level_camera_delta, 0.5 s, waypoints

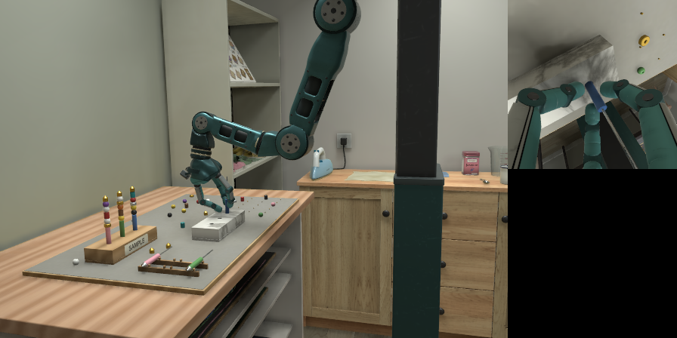R -98 328 1408, 43 89 14, 83 -46 33, 22, tips 0 -20 152, 17 10 153, -17 10 152. Base. Camera 405, 0 16 99, 100 3 0

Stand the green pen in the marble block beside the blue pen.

R466471483499499501499t500501500i499500500m499500500
